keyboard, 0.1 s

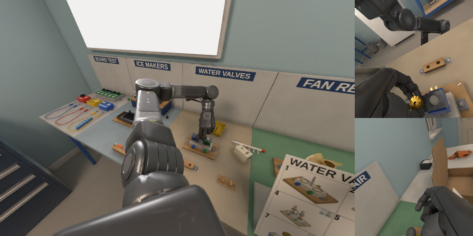R 553 246 145, 27 57 77, 94 0 -33, 19, tips 17 23 106, 17 71 108, 6 43 74, -10 40 66, -21 39 59. L 116 475 450, 0 100 0, 18 0 98, 19, tips 17 -29 124, 25 -62 125, 6 -64 125, -10 -43 56, -22 -42 51. Base. Head 72 38. Camera 580, -2 62 78, 100 3 0

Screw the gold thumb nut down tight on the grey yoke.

L> r1 q3 z2 index 0 -1 0 middle 0 -1 0
